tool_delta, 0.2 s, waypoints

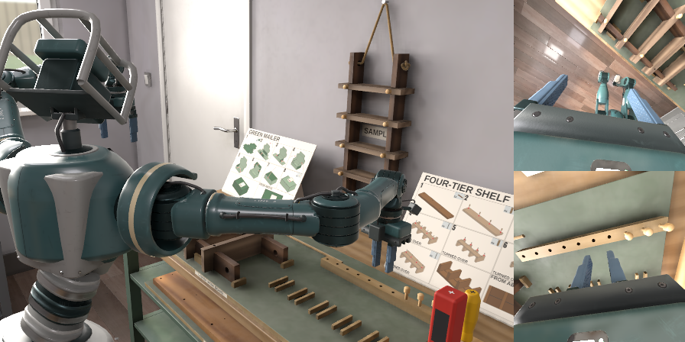R 311 533 1004, 0 100 0, 61 0 -79, 28. L -420 287 1354, 0 100 0, 88 0 -47, 110. Base. Camera 643, 0 28 96, 100 0 0

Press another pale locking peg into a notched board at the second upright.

R514564512500501500501 L500500499 B500499500
